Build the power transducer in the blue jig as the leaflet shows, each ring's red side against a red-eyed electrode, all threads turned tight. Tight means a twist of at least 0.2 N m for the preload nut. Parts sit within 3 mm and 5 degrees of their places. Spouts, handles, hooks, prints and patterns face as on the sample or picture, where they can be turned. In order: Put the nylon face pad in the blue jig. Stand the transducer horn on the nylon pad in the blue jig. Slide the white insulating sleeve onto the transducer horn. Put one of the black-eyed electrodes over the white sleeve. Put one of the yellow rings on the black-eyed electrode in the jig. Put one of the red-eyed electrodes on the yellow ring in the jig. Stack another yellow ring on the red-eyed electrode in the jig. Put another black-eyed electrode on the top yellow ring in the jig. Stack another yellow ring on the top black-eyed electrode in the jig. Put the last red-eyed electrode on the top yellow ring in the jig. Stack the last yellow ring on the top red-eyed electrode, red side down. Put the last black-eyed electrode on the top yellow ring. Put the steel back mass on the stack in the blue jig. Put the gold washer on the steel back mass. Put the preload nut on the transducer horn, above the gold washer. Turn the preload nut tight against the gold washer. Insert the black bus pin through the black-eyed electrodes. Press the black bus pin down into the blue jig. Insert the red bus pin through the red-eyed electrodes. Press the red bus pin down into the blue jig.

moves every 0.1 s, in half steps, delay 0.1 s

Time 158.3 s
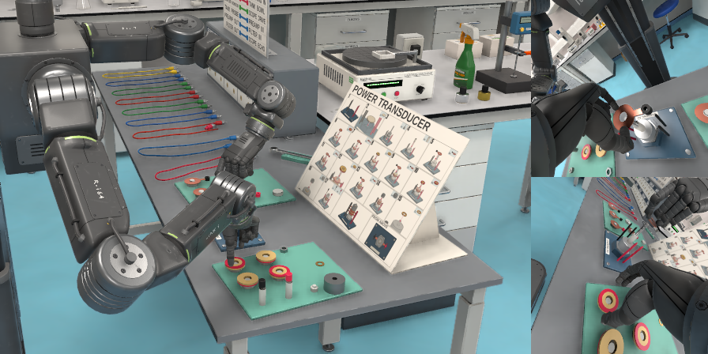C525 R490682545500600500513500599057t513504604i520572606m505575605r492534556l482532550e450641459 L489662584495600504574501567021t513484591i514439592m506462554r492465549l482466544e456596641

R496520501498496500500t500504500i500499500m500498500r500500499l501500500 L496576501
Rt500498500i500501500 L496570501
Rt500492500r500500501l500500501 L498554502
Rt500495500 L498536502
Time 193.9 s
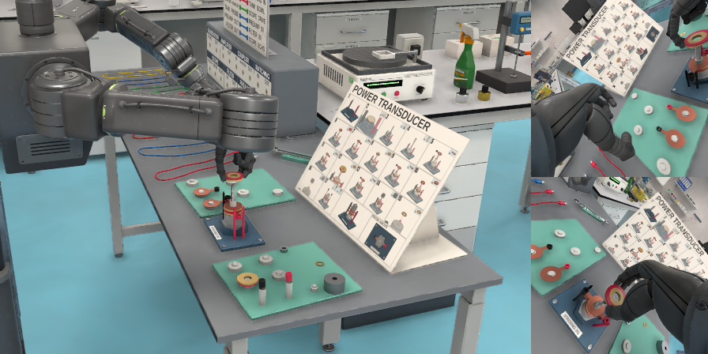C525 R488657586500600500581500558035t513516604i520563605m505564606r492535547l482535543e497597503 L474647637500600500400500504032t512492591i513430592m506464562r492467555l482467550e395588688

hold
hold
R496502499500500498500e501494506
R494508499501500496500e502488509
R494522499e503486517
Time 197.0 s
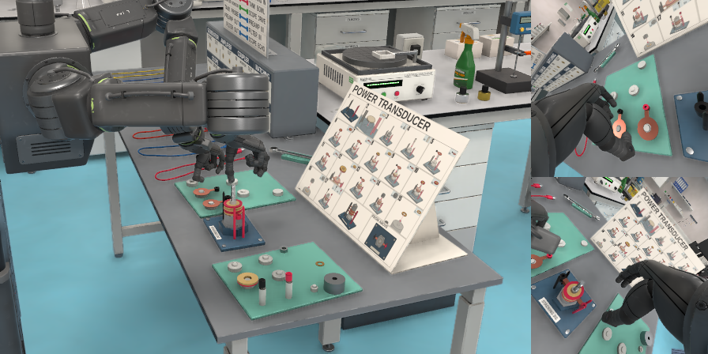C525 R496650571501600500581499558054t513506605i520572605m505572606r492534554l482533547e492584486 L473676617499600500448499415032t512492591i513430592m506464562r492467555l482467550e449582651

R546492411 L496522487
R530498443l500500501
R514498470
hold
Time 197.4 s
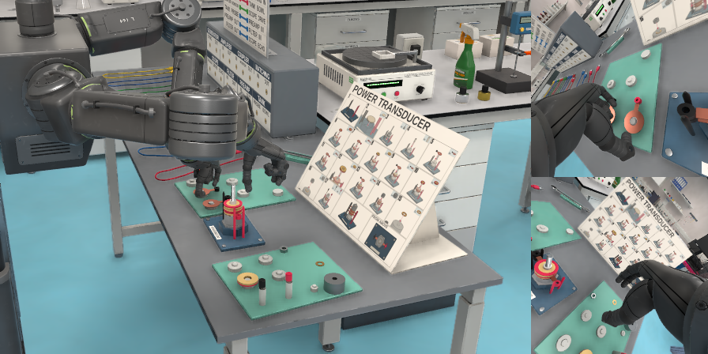C525 R505647554500600501581499558054t513506604i520572605m505572606r492534555l482532549e481586466 L472681614500600500462500407032t512492591i513430592m506464562r492467555l482467550e454585644

Rl500501501
hold
hold
hold
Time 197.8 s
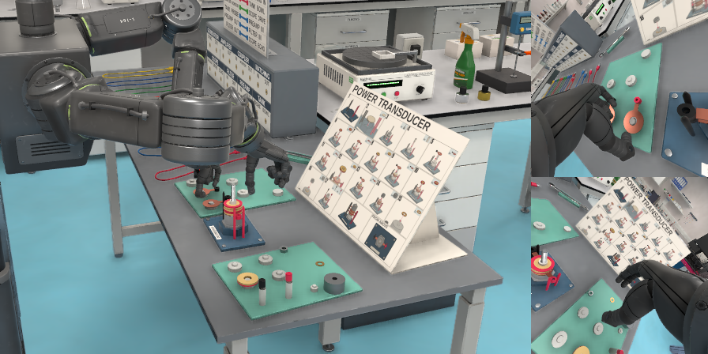C525 R506647553500600500581500558054t513506604i520572605m505572606r492534555l482533550e480586465 L472681614500600500462500407032t512492591i513430592m506464562r492467555l482467550e454585644

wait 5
R497498504 L497500504
R497498505
hold
hold
hold
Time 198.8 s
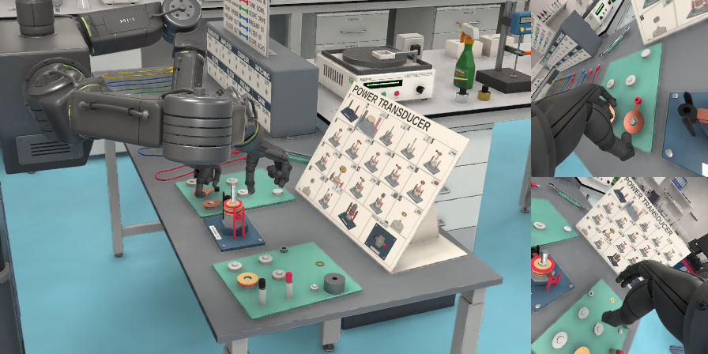C525 R506647553500600500581500558054t513506604i520572605m505572606r492534555l482533550e480586466 L472681614500600500462500407032t512492591i513430592m506464562r492467555l482467550e454585644

hold
L498502502
L500506502
L500518502
L500528502
L498538502
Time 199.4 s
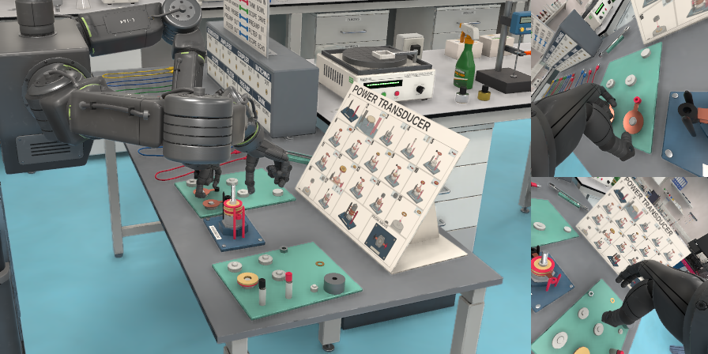C525 R506647553500600500581500558054t513506604i520572605m505572606r492534555l482533550e480586466 L473682614500600500462500407032t512492591i513430592m506464562r492467555l482467550e454586644

L498540502
L496534499
L498522500
hold
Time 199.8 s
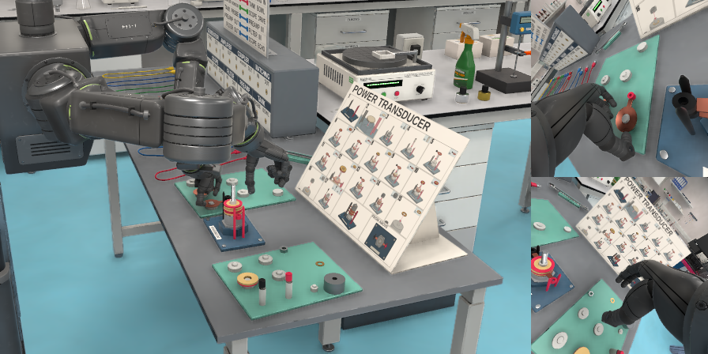C525 R506647553500600500581500558054t513506604i520572605m505572606r492534555l482533550e480586466 L473688614500600500462500407032t512492591i513430592m506464562r492467555l482467550e455591643

L498504502
hold
hold
hold
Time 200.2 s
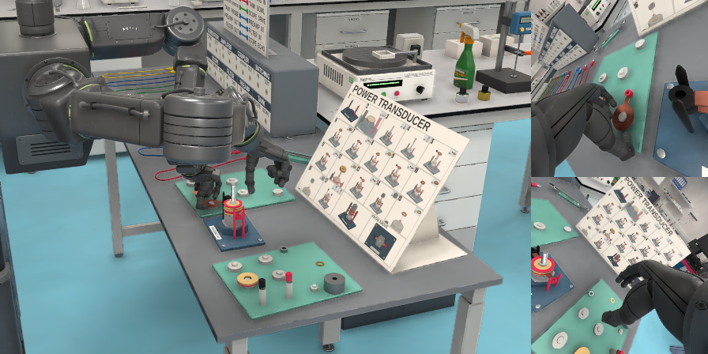C525 R506647553500600500581500558054t513506604i520572605m505572606r492534555l482533550e480586466 L473690614500600500462500407032t512492591i513430592m506464562r492467555l482467550e455592643

Rt500501500i500499500m500499500 Lt501495499i501504500
hold
hold
Lt500495500i500505500
Lt500496500i500505500
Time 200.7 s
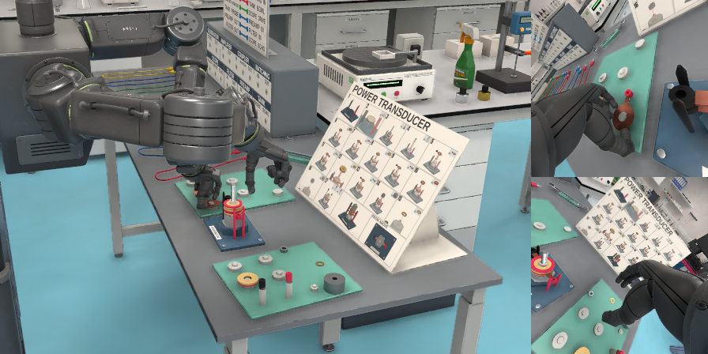C525 R506647553500600500581500558052t513507604i520572605m505572606r492534555l482533550e480586466 L473690614500600500462500407025t513487591i514434592m506464562r492467555l482467550e455592643

Li500505500
Lt500502500i500501500
Lt500500499i500503499
Lt500497499i501504498m500500497r500500498l501500498
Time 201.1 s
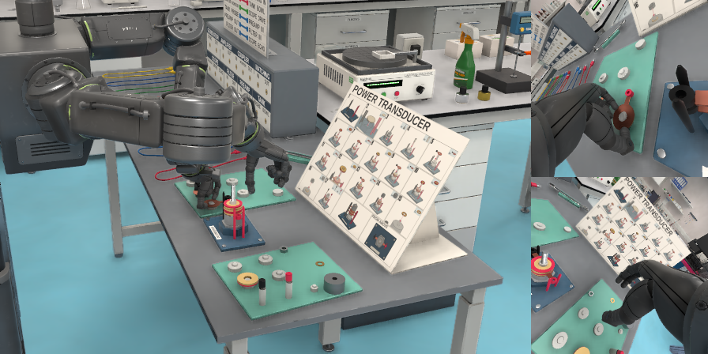C525 R506647553500600500581499558052t513507604i520572605m505572606r492534555l482533550e480586466 L473690614500600500462500407022t513486591i514438592m506464562r492467555l482467550e455592643

hold
R496500499 L498494502t501495500i501504499r500500497
R493504495500496500500 L498482502m500500497l501500498e501480496
R488516477500490500500 L500456500500504500500r500500498e495460503
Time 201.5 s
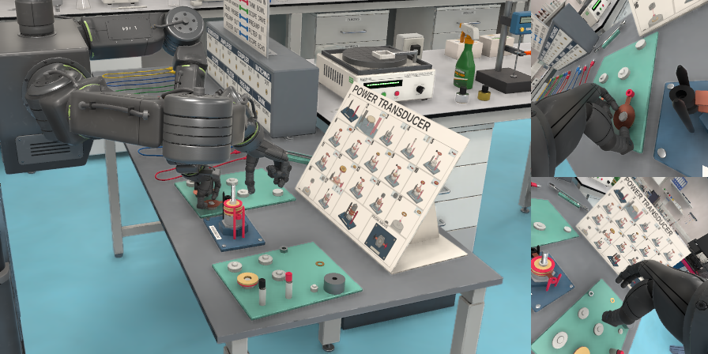C525 R505647553500600500581499558052t513507604i520572605m505572606r492534555l482533550e480586466 L472689614500600500462500407020t513484591i514440591m506464559r492467553l482467548e455592643

R479534451500478500500 L501420496500508500500t501498499i500502500r500500498l500500498e488432510
R469558422500466500500 L505390487500522500500r500499499l500499499e479410514
R459580400500456500500 L511368474500542500500i500503499r500499499e471390513
R458598396500454500500e397558416 L518362461500564500500e461382511
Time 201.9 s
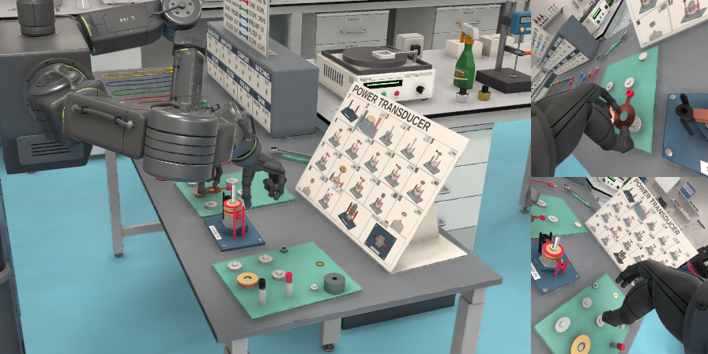C525 R503653546500600500574500567052t513507604i520572605m505572606r492534555l482533550e475589459 L473677613500600500457500410019t514483590i514439592m506464557r492466551l482467546e453583644

R463608409500460500500e415552438 L526362452500582500500e451380513
R473606433498472500500 L529380445500596500500t500498499i501504498
R483596462498484500500 L532410443500602500500i501505498m500499499r500499499l500500499
R491574482498492500500 L532444441500604500500t500497499m500499498l500499499e466456518
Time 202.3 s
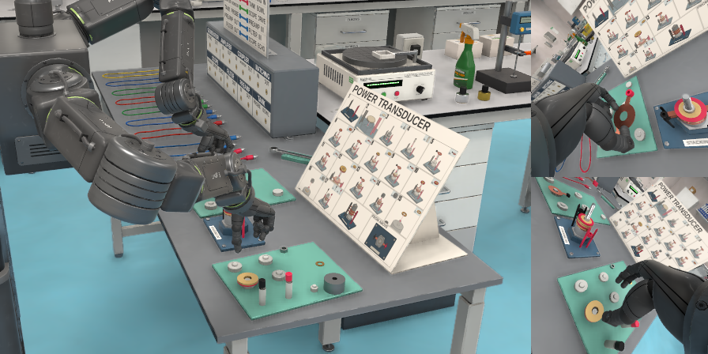C525 R498669532500600500559500581052t513507604i520572605m505572606r492534555l482533550e461597448 L477657605500600500423500436019t514483590i514439592m506464557r492466551l482466546e447565646

R495550495 L534470442500604500500r500499498e476474516
R496528497 L535488440498604498500l500499499e487490514
L533498439498604498500m500500499e493512523
L530512443498600498500e500534529
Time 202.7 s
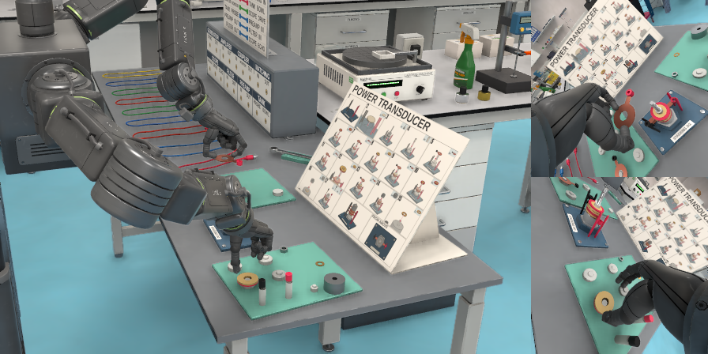C525 R497678531500600500557500582052t513507604i520572605m505572606r492534555l482533550e462599449 L484652595499600501400499493020t514483591i514439592m506463555r492465549l482465544e442559648

R498500502 L529532449498592498500e512546521
L522542460498576500500
L516544473498552500500
L507534483498532500500
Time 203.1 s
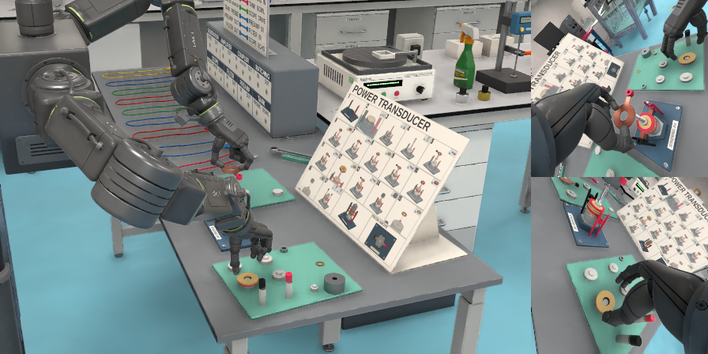C525 R497678531500600500557500582052t513507604i520572605m505572606r492534555l482533550e462599449 L488657588500600501407500536020t514483591i514439592m506463554r492465549l482465544e444565650

hold
Lt499499499i500504499
Lm500500501r500500501l500501501
L498500502m500500502
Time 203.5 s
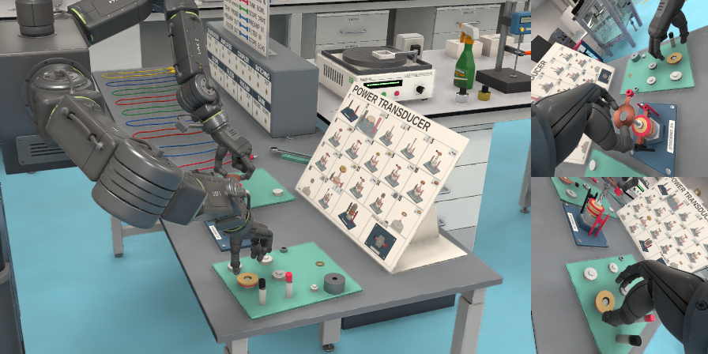C525 R497678531500600500557500582052t513507604i520572605m505572606r492534555l482533550e462599449 L489660587500600500409500542020t514483590i514439592m506463554r492465549l482465544e445567650

Lr500500502
Lt500499500
hold
hold
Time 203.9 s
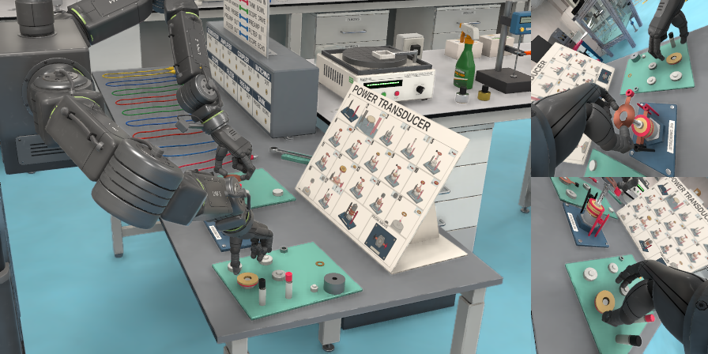C525 R497678531500600500557500582052t513507604i520572605m505572606r492534555l482533550e462599449 L489660587500600500409500542020t514483591i514439592m506463556r492465550l482466545e445568650

hold
R498498502500494500500 L498500502496500497500
R498500502500488500500 L499502504495500497500
R498506502500474500500 L497514504495500497500
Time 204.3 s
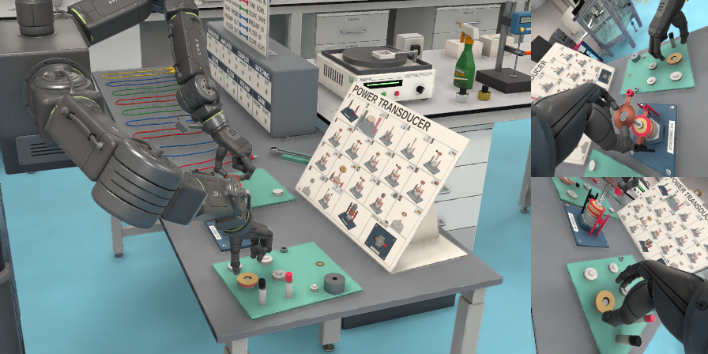C525 R497678531500600500556500583052t513507604i520572605m505572606r492534555l482533550e462599449 L489660586500600500409501542020t514484591i514439592m506463556r492465551l482466545e445568651

R498516502500462500500e509502506 L497526504
R498532500500460498500e516512513 L498544502498500498500
R500546500500466498500e520516514 L498556502
R500544500500478498500 L498562502
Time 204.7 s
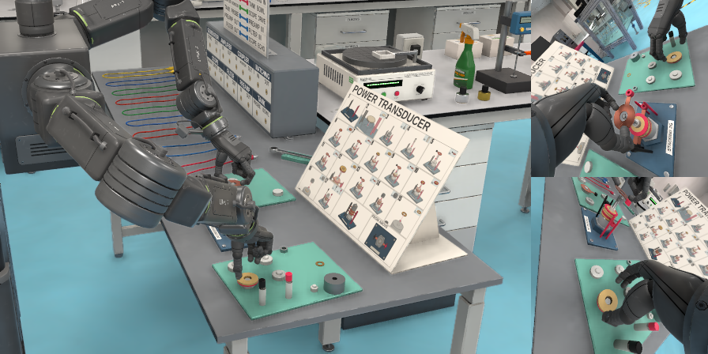C525 R497681530500600500540500592052t513507604i520572605m505572606r492534555l482533550e463599450 L489664587502600498409503542020t514484591i514439592m506463556r492465551l482466545e445573653

R498534502 L498558502
R498520502 L498544502
L498528502
L496514501
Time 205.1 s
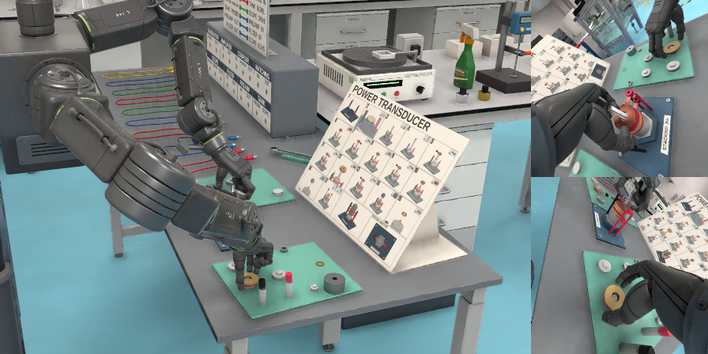C525 R497687531500600500533500594052t513507604i520572605m505572606r492534555l482533550e466601451 L489673587502600498409503542020t514484591i514439592m506463556r492465551l482466545e447582654

hold
hold
hold
Rt500503500i500497500m500497500 Li501503499m500501501r500501500l501500501
Rt500508500i500491500m500491500 Lt500501500i500500499m500501502r500501501
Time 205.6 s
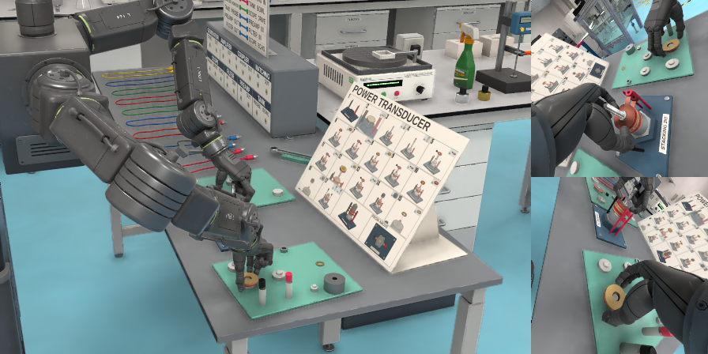C525 R497687531500600500533500594052t513507604i520571605m505572606r492534555l482533550e466602452 L489674587502600498409503542020t514484591i514439592m506463556r492465551l482466545e448584654

Rt500502500i500499500m500499499 Lt498505500i499495500m500501504r500500502l500500501
Rt500507500i499497500m500497499r500500499l500500499 Lt498507500i499491500m500500505r500500502l500500501
Rt499503500i500497500m500496500r500500501l500499500 Lt499506500l500500501
Rt499504500i500495500m500495500l500499500 Lr500500502l500500501
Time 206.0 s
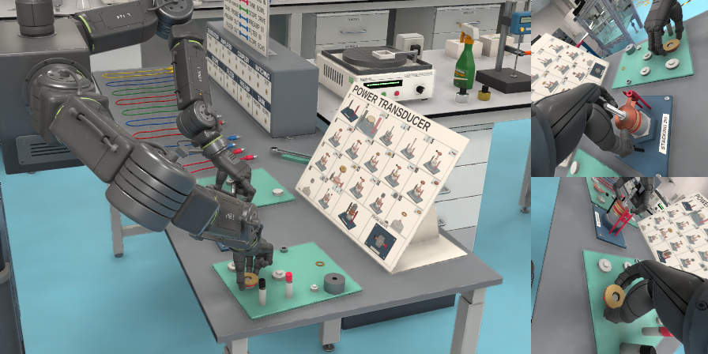C525 R497687531500600500533500594042t513513605i520567605m505567605r492534555l482533550e466602452 L489674587502600498409503542027t512489591i513433592m506464561r492465552l482466547e448584654

Rt500504500i500495500m500495500r500500501l500500501 Ll500500501
Ri500499500m500499500r500500499l500501500 Ll500500501
Rt501509498i499497499m500498499r500500498l500501498 Lr500500501l500500501
Rt501513498i499496499m500496499r500500497l501500498 Ll500500501
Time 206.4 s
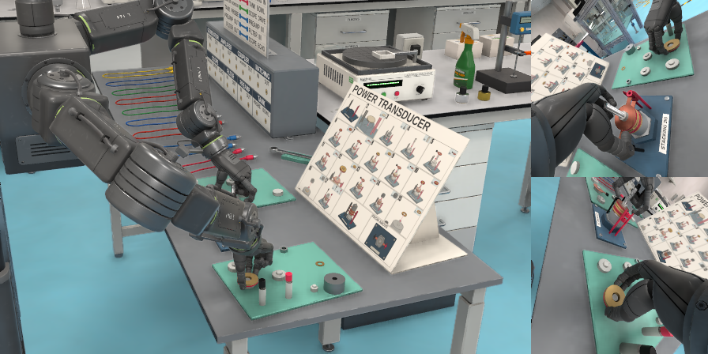C525 R497687531500600500533500594036t513515605i520564605m505563605r492534555l482533550e466602452 L489674587502600498409503542031t512491591i513431592m506463562r492465554l482466548e448584654

R496496501t501512498i499495499l501500498 L498498502l500500501
R496484501i500493499m500494498r500500498l501500498 L498486502r500501501
R497466504t500511498m500493498r500500498 L498470502l501501502
R496432511500502500500r500500498l500500498 L495442503
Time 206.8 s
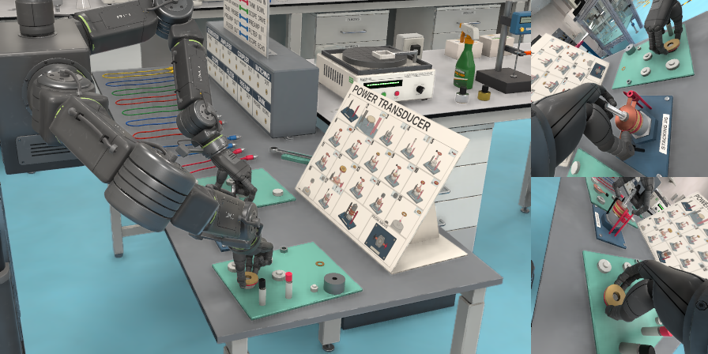C525 R497686530500600500533500594034t513517604i520564605m506563605r492534553l483533548e466601451 L489673587502600498409503542031t512491591i513431592m506463562r492466555l482466549e448584654

R493398527500504500500r500500498l500500498 L492422511500502500500
R487372563500512500500 L481426533500506500500
R479364602500518500500m499494499r500500498l500500498 L467448561500512500500e439462561
R474382640500524500500 L450484598502520502500e410506602
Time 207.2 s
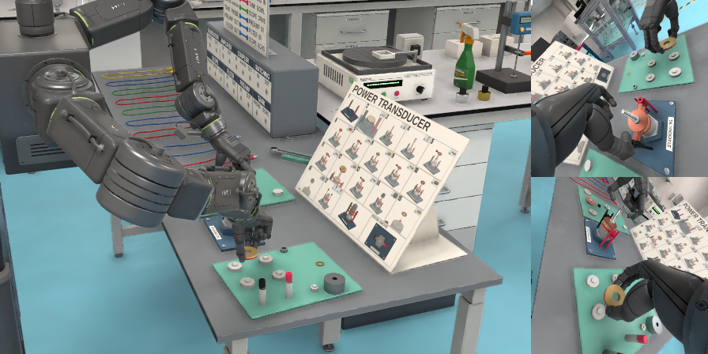C525 R497671535500600500537500593034t512516604i520563605m506563605r492534550l482533545e463599449 L487663589502600498410503543031t512491591i513430592m506463562r492466556l483467550e444575656

R469410665500530500500e622480612 L435514630502526502500e383540623
R468444679500532500500t501512498r500501498l500501499e637490650 L425550648502530502500e364568628
R466468681502534498500e632502677 L420578653502532500500e362578609
R466486671502532498500e610512685 L422592645502530500500e373574583
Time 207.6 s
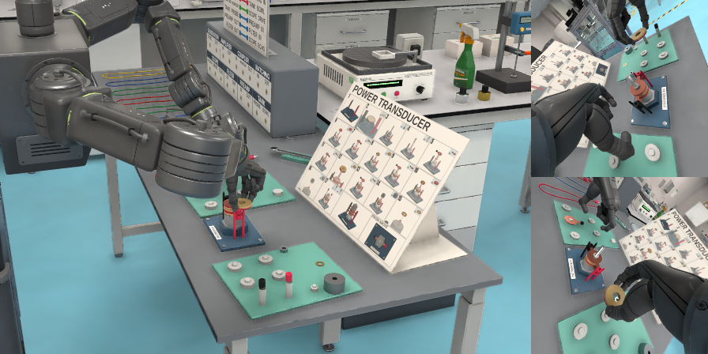C525 R492657563500600498552502586034t513516604i520563605m505563605r492534548l482534544e484596470 L477667611501600498418501557031t512491591i513430592m506463562r492466556l483467550e423582677

R470492651504530499500e583518676 L429592629504528501500e399554557
R475496613504522499500r499501499l500501499e552516637 L446572595504520501500e434530532
R483498574504516501500 L465548560502514500500e467518514
R491500537502508500500 L482526531e487504505
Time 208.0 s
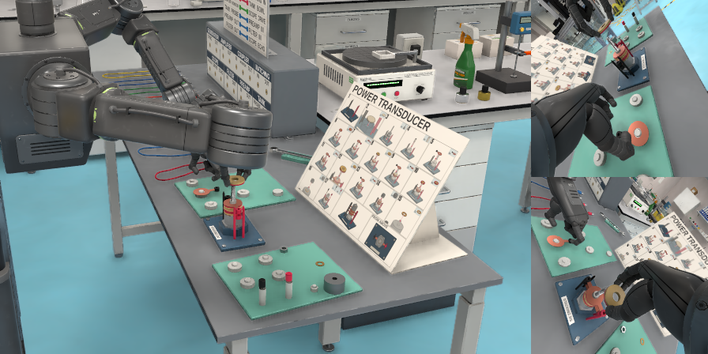C525 R488656584500600499563500578034t513516604i520563605m505563605r492535547l482535543e495598493 L468680629500600499425500566031t512491591i513430592m506463562r492466556l483467550e409589685

Le498498502
hold
hold
hold
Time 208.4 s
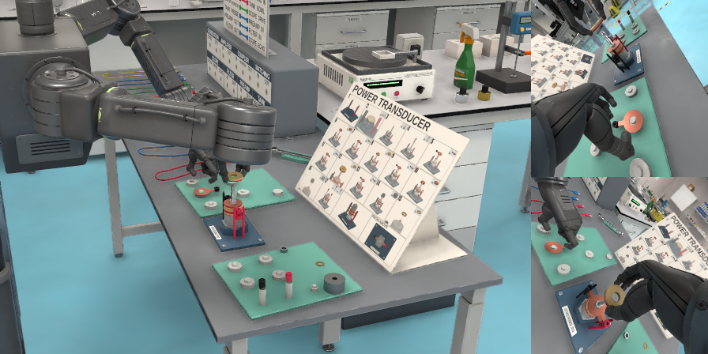C525 R488657586500600500564500577034t513516604i520563605m505563605r491535547l482535543e496599496 L467681631500600499426500567031t512491591i513430592m506463562r492466556l483467550e409589685

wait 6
R499498496 L499500494
hold
hold
hold
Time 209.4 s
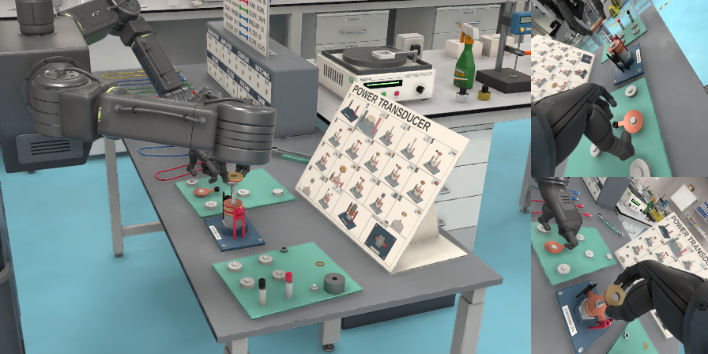C525 R488657586500600500564500577034t513516604i520563605m505563605r491535547l482535543e496599496 L467681630500600500426500567031t512491591i513430592m506463562r492466556l483467550e409589685

R500500498
hold
hold
R496502499498500498500 L498502498
R494506499 L499506496
